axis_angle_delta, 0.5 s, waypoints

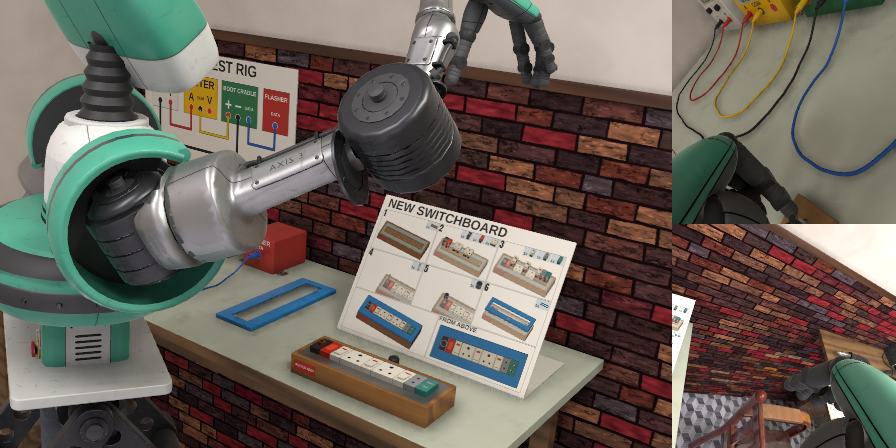R 475 -148 607, 0 0 -100, 100 0 0, 96, tips 15 -12 123, 21 106 124, 4 106 125, -13 107 122, -28 104 102. L 171 624 39, 0 1 -100, 1 -100 -1, 0, tips 15 -37 124, 16 -54 126, 7 -44 69, -10 -40 62, -21 -40 55. Base. Camera -129 -1068 744, 38 87 -31, 92 -38 6

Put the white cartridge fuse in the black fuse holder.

right position: 0.0 0.0 0.0
left position: 0.1 -0.2 4.2; rotation: -0.07 0.02 -1.00 0.2; thumb: 0.0 -0.5 -0.1; index: 0.1 0.5 -0.2; middle: 0.0 0.0 -0.1; ring: 0.0 -0.1 -0.2; little: 0.0 0.0 0.0
